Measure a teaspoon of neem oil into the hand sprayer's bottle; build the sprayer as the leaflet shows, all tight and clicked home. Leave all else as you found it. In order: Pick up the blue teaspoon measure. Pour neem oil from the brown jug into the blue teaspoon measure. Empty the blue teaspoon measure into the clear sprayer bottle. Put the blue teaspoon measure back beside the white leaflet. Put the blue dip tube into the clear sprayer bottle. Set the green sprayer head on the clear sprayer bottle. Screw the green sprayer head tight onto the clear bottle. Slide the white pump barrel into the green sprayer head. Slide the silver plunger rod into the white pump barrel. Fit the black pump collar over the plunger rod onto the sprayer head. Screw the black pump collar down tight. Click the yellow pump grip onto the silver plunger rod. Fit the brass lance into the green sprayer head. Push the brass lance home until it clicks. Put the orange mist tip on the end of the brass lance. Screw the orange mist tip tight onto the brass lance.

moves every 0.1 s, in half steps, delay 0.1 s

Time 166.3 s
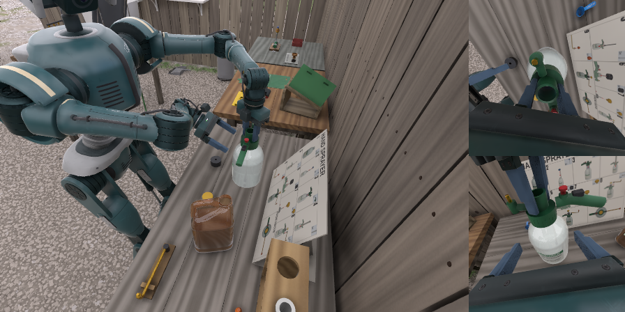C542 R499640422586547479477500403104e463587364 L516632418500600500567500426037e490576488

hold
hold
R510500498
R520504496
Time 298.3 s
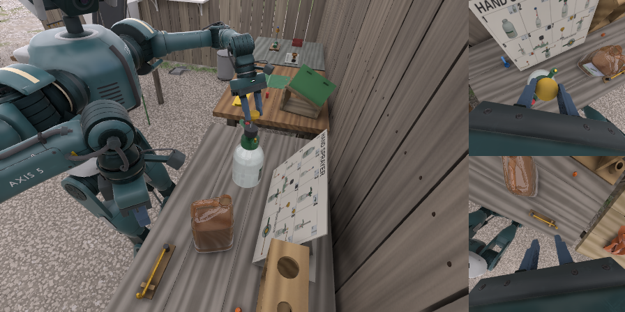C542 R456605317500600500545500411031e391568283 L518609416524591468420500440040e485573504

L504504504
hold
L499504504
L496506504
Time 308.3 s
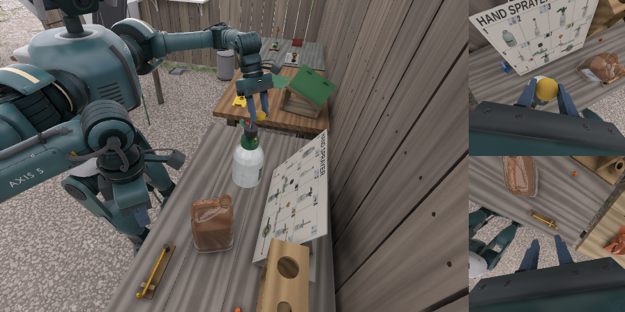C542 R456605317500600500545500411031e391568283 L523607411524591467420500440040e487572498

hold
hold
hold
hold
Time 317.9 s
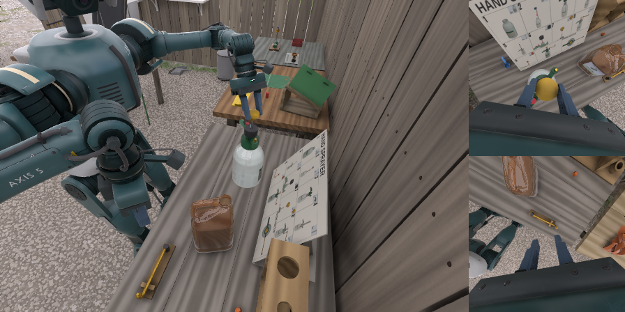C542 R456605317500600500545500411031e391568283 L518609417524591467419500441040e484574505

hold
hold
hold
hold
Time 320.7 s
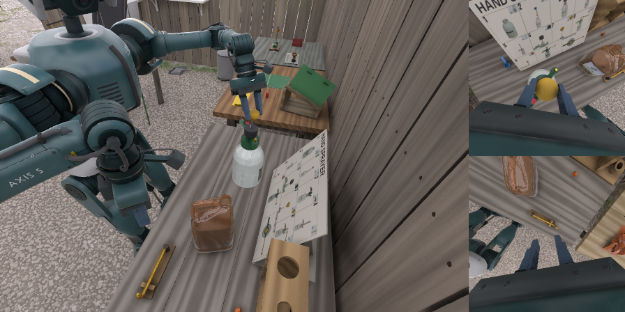C542 R456605317500600500545500411031e391568283 L518609417524591467419500441040e484574505

hold
hold
hold
hold
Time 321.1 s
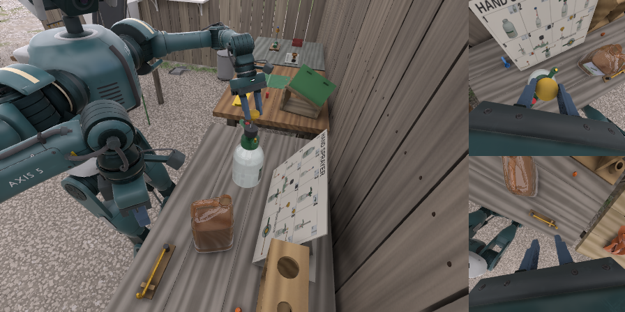C542 R456605317500600500545500411031e391568283 L518609417524591467419500441040e484574505

hold
L500500500
L499500501
L499500501
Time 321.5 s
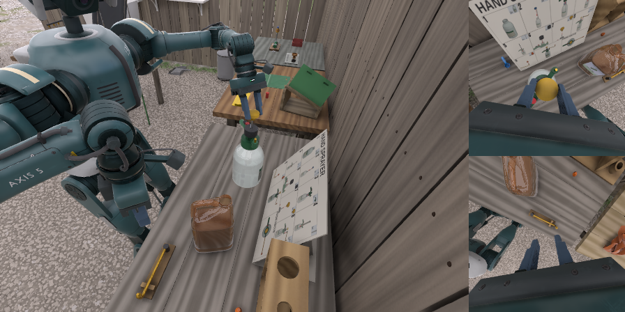C542 R456605317500600500545500411031e391568283 L518609417524591467419500441040e484574505

L497502503
L499504501
L500508500
L500510500
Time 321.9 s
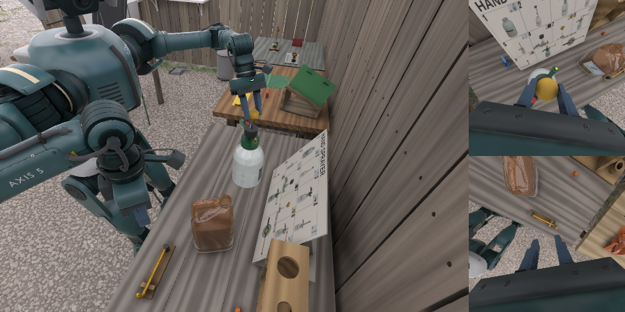C542 R456605317500600500545500411031e391568283 L518610417524591467419500441040e484574505

L500512500
L500510500
L500510500
L500510500
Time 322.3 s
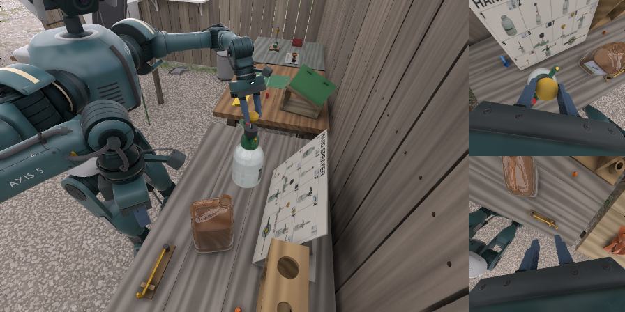C542 R456605317500600500545500411031e391568283 L518612417524591467419500441040e484575505

L500500500
hold
hold
hold
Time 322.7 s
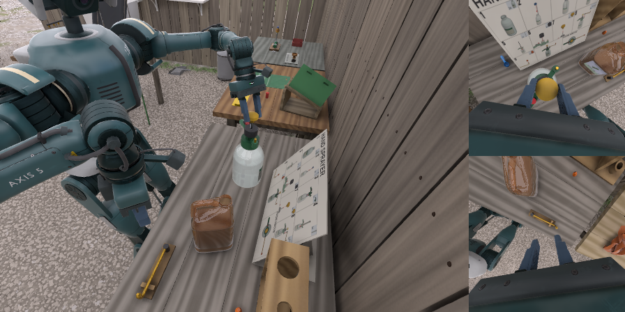C542 R456605317500600500545500411031e391568283 L518612417524591467419500441040e484576505

hold
hold
hold
hold
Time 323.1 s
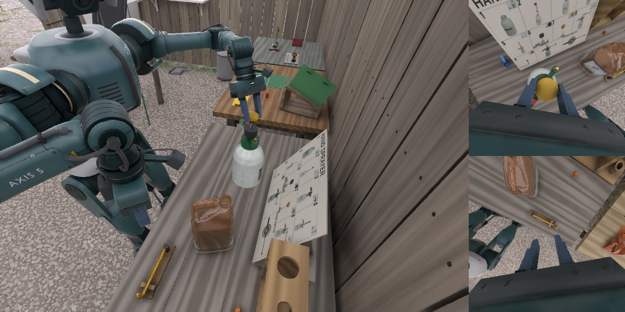C542 R456605317500600500545500411031e391568283 L518612417524591467419500441040e484576505

L499502501
L500506503
L501510501
L500514500
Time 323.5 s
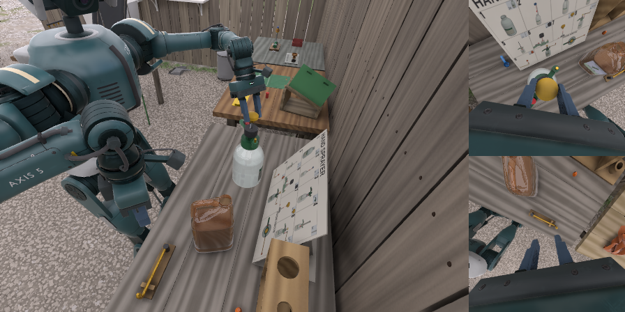C542 R456605317500600500545500411031e391568283 L518612417524591467419500441040e484576506

L500518500
L501522501
L501528501
L500530503
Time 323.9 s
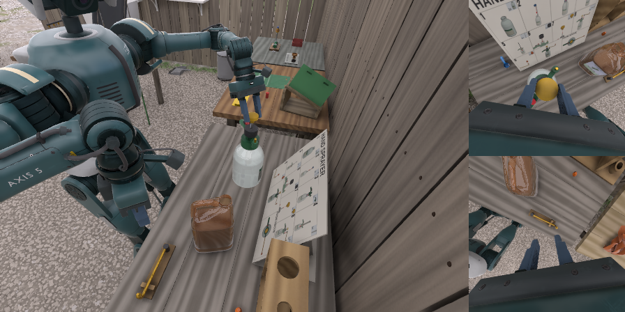C542 R456605317500600500545500411031e391568283 L518612417525591466419500441040e484576506

L500534503
L502538504
L503502500501500501500
L501502501503500503500
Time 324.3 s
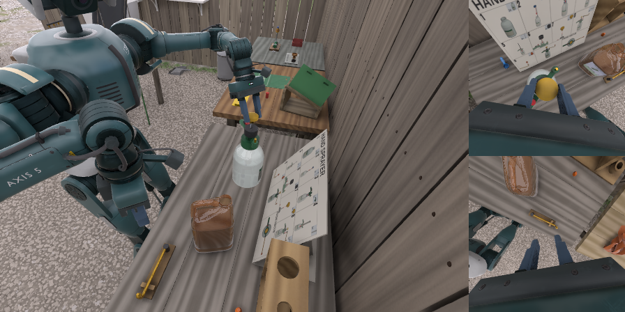C542 R456605317500600500545500411031e391568283 L518612417526590465419500441040e483576506

hold
hold
hold
hold
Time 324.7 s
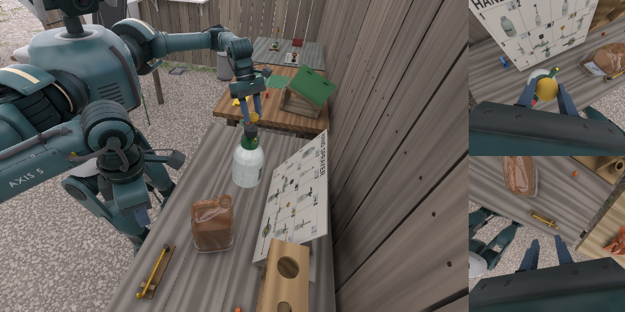C542 R456605317500600500545500411031e391568283 L518612417525591466419500441040e484576506

hold
hold
hold
hold
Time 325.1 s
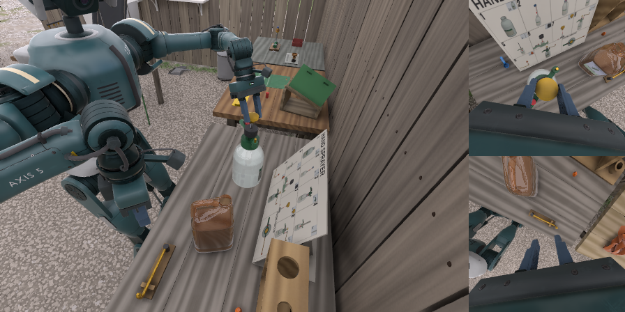C542 R456605317500600500545500411031e391568283 L518612417525591466419500441040e484576506

hold
hold
hold
R499510510501496499503 L500502503504498501510
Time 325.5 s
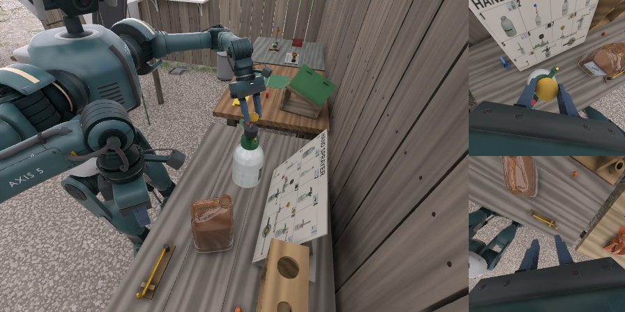C542 R456605317500600500545500411031e391568283 L518612417525591466419500441040e484576506

R495522523503490497505 L500502503504498501519
R492542536503480494500 L500502500501500501500
R491562546504472493507
R491586551505464491500 L500496500
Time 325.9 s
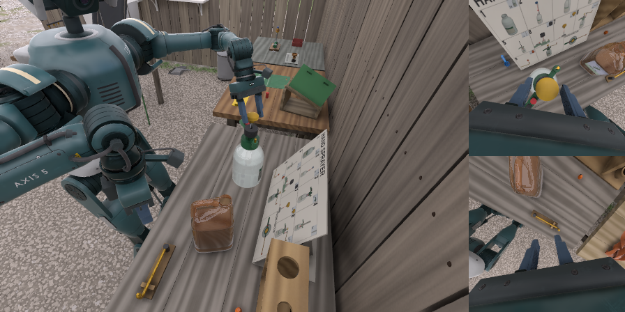C542 R455610321502600502551500414031e390569283 L518613417524591468420500440059e484576506

R491604551507460493509 L500492500
R491614546508458491500 L501480499
R492616536509458490500 L500468500
R494620527511458491500 L496454510501498501500
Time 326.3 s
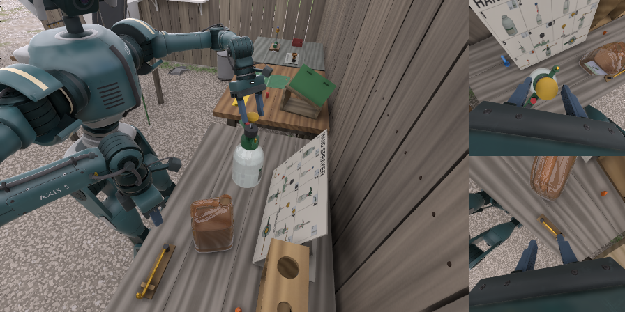C542 R453627330505600506570501429040e389574283 L518612417524591468420500440059e484575505

R495618520510460493500e510520501 L490446526504496504500
R496612516508462494500 L482450554510490507500
R496602513508464494500 L472460580513486509500
R496586510508470497500 L462476606516482515500
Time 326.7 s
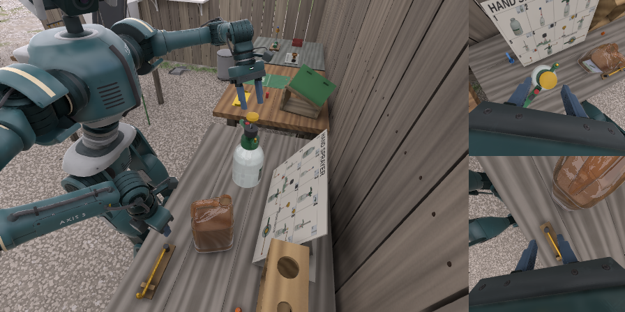C542 R452655336508598516590500455040e391579283 L516601423523593472422500438059e483570507

R497568506506476497500 L455488622519478518500
R499548501506484497500 L453498634521476519500
R499530501504490498500 L453502631519476520500
R500516500 L453508625516478521500
